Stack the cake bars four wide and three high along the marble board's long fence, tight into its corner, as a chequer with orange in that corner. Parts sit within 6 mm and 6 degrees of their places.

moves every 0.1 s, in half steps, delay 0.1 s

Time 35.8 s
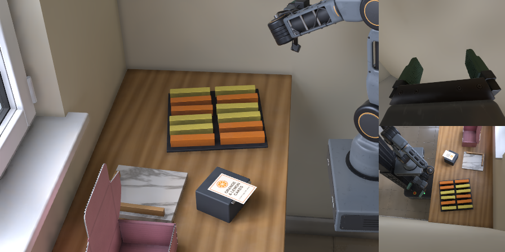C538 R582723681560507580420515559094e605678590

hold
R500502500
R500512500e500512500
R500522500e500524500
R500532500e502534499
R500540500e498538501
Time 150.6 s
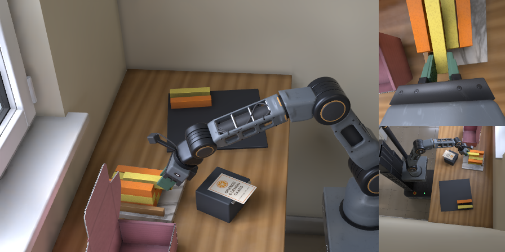C538 R463797572445583513523500597024e572738577

hold
R500500500
hold
hold
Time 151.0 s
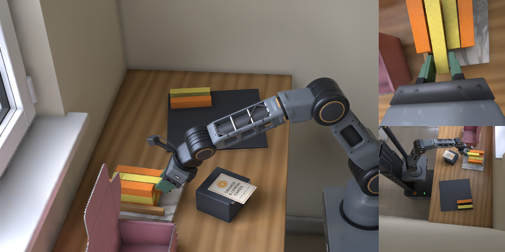C538 R463797571445583513523500597038e572738577

hold
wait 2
R515500497
R532502493
R553500488
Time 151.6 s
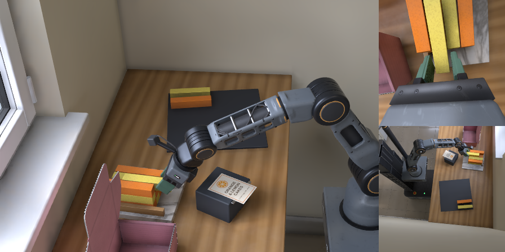C538 R465798571445583513523500597038e575736577

R564502490
R551508507
R522512526
R500512529
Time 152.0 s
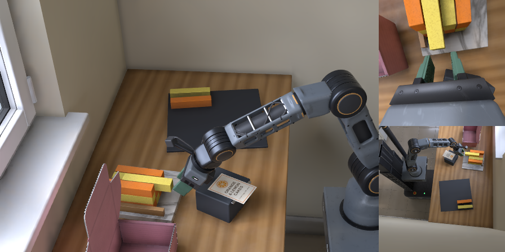C538 R476799571445582513523500597038e583732579

R486506522
R470502516
R457500512
R456500510
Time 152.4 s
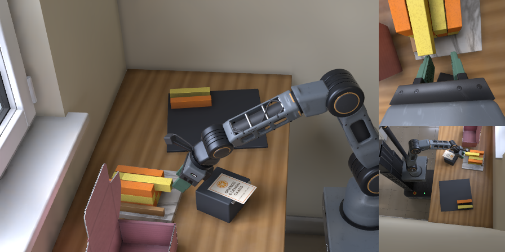C538 R472800576445583513523500597038e578734579

R461500510
R471500508
R482500505
R491500501
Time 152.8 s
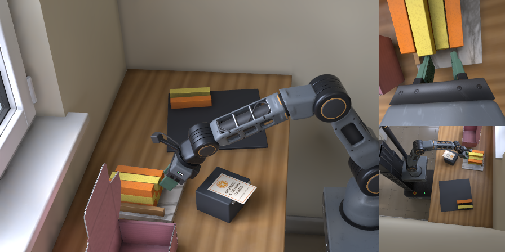C538 R464800577446583513523500597038e572737579

R496498501
hold
hold
hold
R512496507
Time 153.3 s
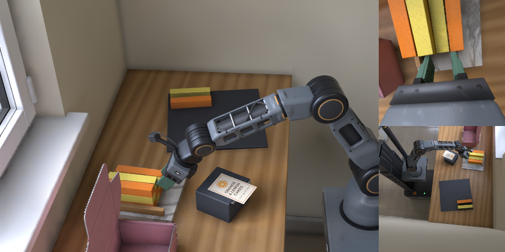C538 R463800578445583513523500597038e572737579

R524492517
R530484547
R530482576499498498500
R528482595499496496500
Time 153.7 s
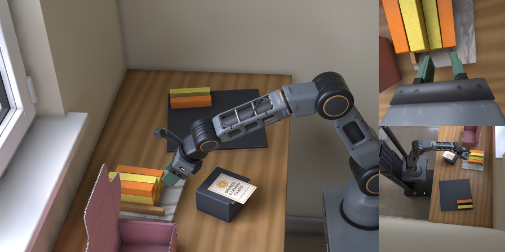C538 R468798585445583513523500597038e578734583

R525482597499494496497
R525482597499494498496
R526482598499494498500
R524484600502492499500
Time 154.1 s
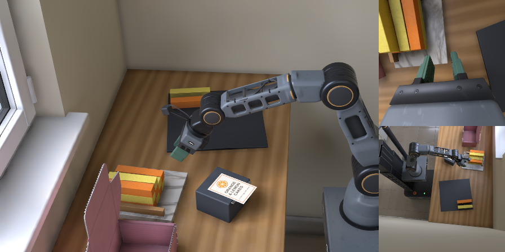C538 R474793606446584510519501598034e583732589

R524488600502492499500
R526490598500492500500
R526496598500492500500
R526504601500492500500
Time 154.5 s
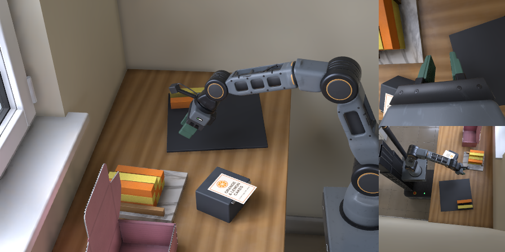C538 R480791628446584506512500599034e584732595

R526510598500492500500
R528512597501492502500
R528516597501492502500
R528518597501494502500
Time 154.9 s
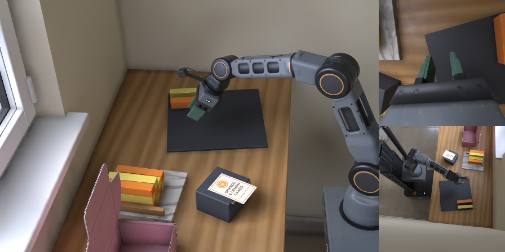C538 R486793650445583503506501600034e582735604

R528520597501494502500
R528520597501494502500
R528520597501494504500
R527520596501494504500
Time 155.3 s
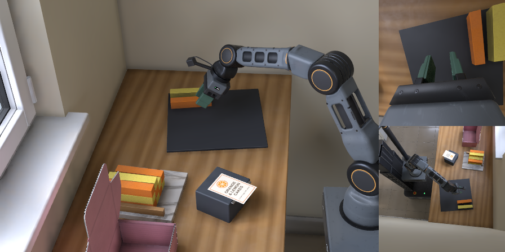C538 R492797672444583500501500600034e580740615

R524520592501496502500
R515520572
R509518549
R504510524
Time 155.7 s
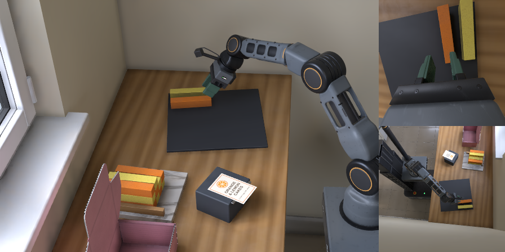C538 R497802689443582499498500600034e578747625

R500504507501500502500
hold
R500500500500500500500
hold
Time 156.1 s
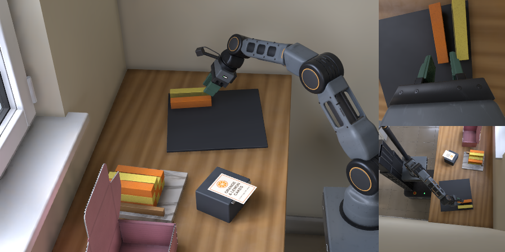C538 R497803691442582499498500600034e578748626

R499502498
R493514497
R488526496499498498500
R486538497
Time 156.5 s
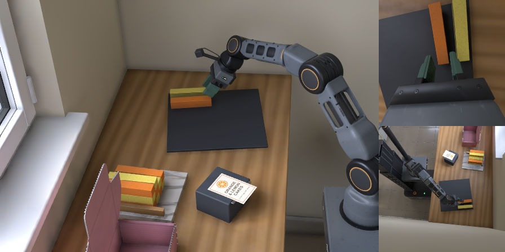C538 R496806691443582498498500600034e577749627

R487542499500500500497
R490536500500500500496
R494524499
hold
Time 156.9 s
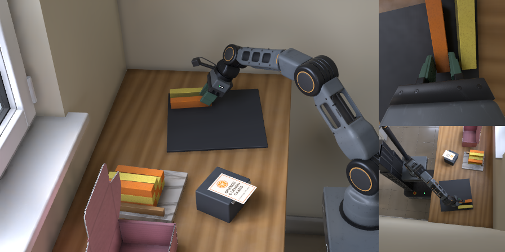C538 R494813691443582498497500600030e574752628

R500504500
hold
R500500500500500500497
hold
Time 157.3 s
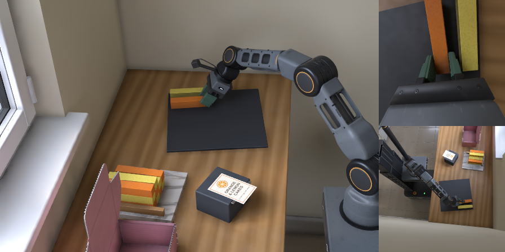C538 R494814691443582498497500600028e574752628

R500498500500500500497
hold
hold
R500500500500500500497
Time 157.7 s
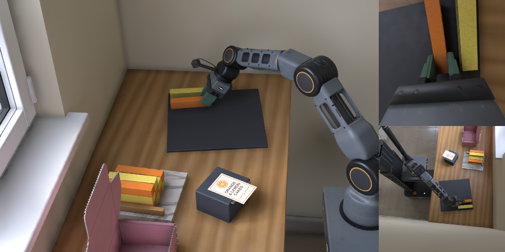C538 R494813691443582498497500600025e574752628

hold
hold
hold
R503492501
R506480501
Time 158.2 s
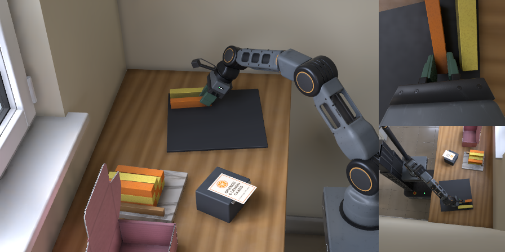C538 R494813691443582498497500600023e575751628

R510464500
R513452501
R514454500
R513466501
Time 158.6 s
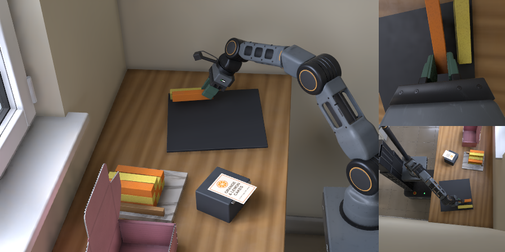C538 R497804691443582498497500600023e577749626

R507482500
hold
R500500500
hold
R499498496
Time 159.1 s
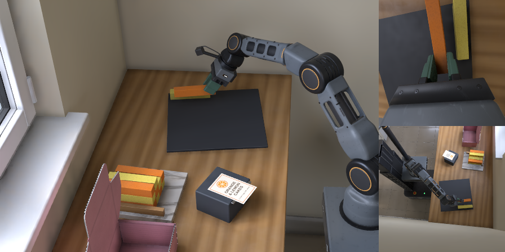C538 R498802691443582498497500600023e578748626

R494490473
R487482446500502500500
R481478419500504500500
R475480403502506499500
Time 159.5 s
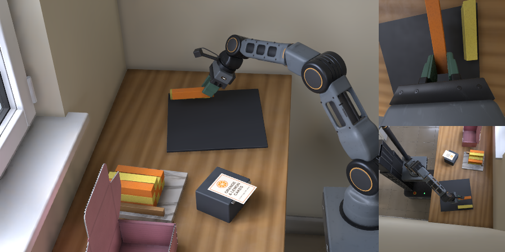C538 R495799680443582499499500600023e579742619

R471482397501506497500
R469484398499506498500
R469484398499508498500
R471482397499508498500
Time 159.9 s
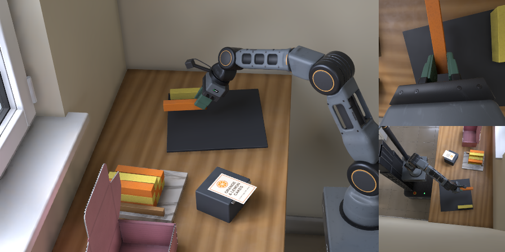C538 R488795657444583502505500600023e582736606

R472484398500508500500
R472486403500508500500
R476488415500508500500
R481490426500506500500
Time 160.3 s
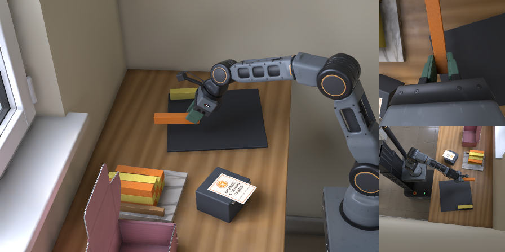C538 R482792636445583506511500599023e584733597

R482490418500506500500
R479488403500508500500
R479488395498508501500
R479488395498508501500
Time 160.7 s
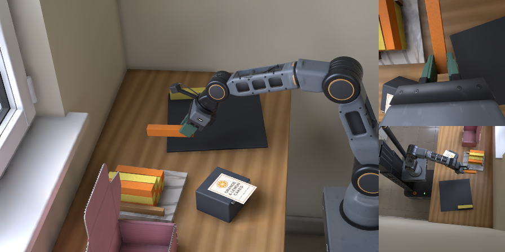C538 R477790616445583509517500599023e585731590

R479488395499508503500
R478488394499508503500
R478490397499506503500
R476492400501506502500
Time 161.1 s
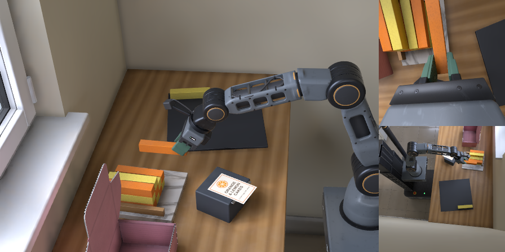C538 R472787592444582513522500597023e584732584

R479496420501504502500
R483500444
R489502473498500501500
hold
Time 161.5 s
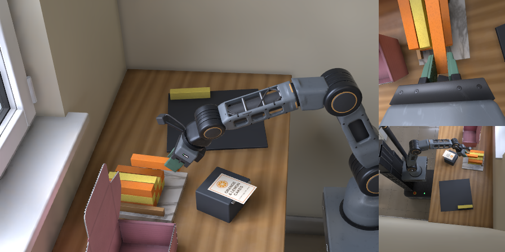C538 R469787579444582514524500597023e580733580

hold
hold
hold
R493510500
R487524499
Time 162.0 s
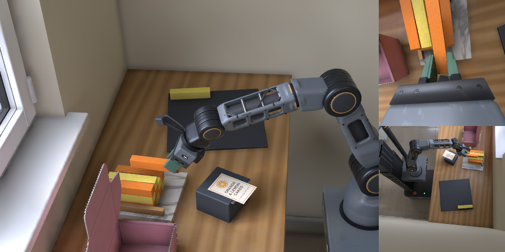C538 R468787579444582514524500597023e579734580

R486534497
R488534496
R489530495
R492522496
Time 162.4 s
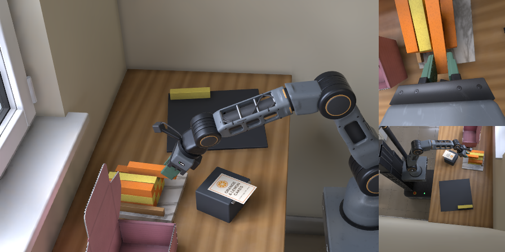C538 R465794579444582514524500597023e575735580

R497514495
R498508497500500500515
hold
hold
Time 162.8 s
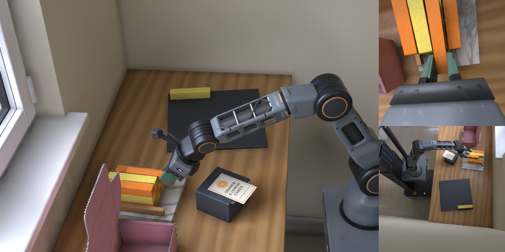C538 R465797578444582514524500597023e574736580

R500500500
hold
hold
hold
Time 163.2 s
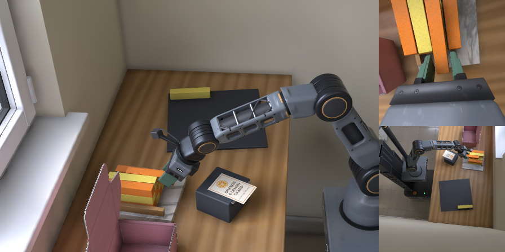C538 R464797578444582514524500597038e574736580

hold
R515500497
R532500493
R553500488
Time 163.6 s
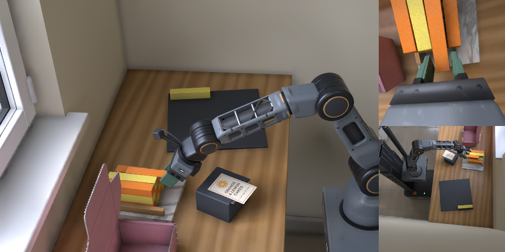C538 R468797577444582514524500597038e577735580

R564504490
R549508508
R524514525
R500514529
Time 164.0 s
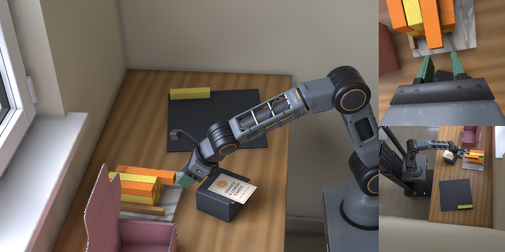C538 R478799578444582514524500597038e586731581

R487506523
R470502516
R457502512
R456500510
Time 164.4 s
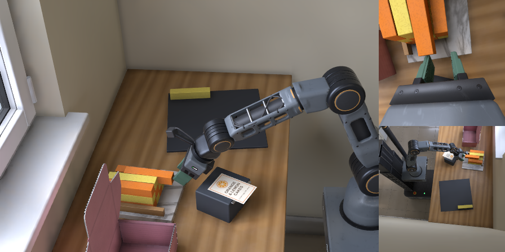C538 R472800582444582514524500597038e580733581

R461498510
R471498508500500500500
R482500505
R492500503
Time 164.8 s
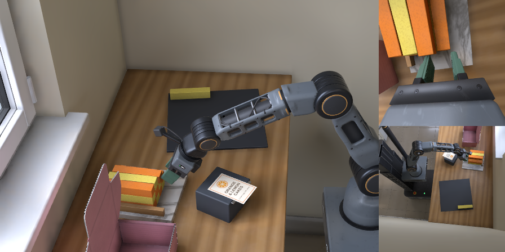C538 R465800584445582514524500597038e575736582

R496500501
hold
hold
hold
R513496508
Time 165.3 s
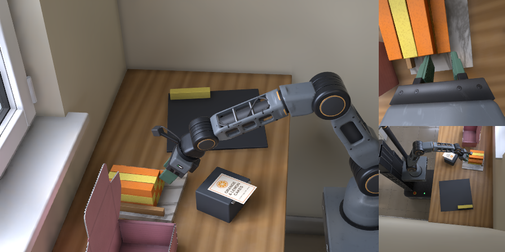C538 R465800584444582514524500597038e574736582

R526490521
R532484551499498498500
R533482580
R530482598501496497500
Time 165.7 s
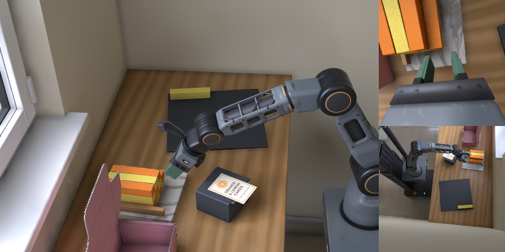C538 R470797592445582513523500597038e580733585

R529482599501494497500
R527482600499494496500
R527484603501494497500
R525484604500494500500
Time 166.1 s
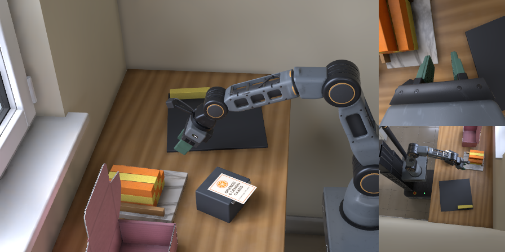C538 R477793614446584511519500598038e584732591

R525486604500494500500
R524492602500492500500
R524498602500492500500
R522500603500492500500
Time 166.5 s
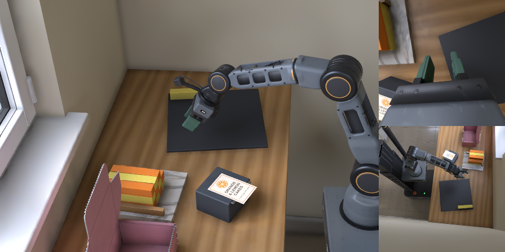C538 R483791637445583507514501599038e584733598

R522500603501492502500
R522506603501494502500
R524512602501494502500
R524516602501494502500
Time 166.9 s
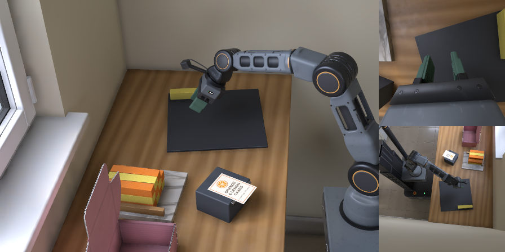C538 R488792660444583504508501600038e581737608

R524518602501494502500
R523520601501494502500
R522524603501494504500
R520526600501496504500
